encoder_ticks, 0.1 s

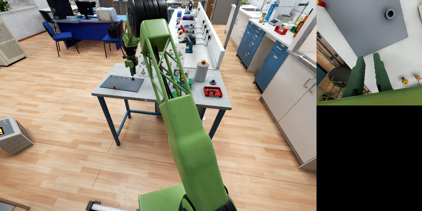R joints -10 46 78 0 56 -43, 986 156 117, 0 0 -100, 80 -60 0, 20. Torso joints 633. Base. Camera 20 176 679, 71 -16 -69, -22 -97 0
1939,2575,2930,2048,2687,1555,20,633,0,0,2048

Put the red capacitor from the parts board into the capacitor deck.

1905,2593,2906,2048,2694,1555,20,633,0,0,2048
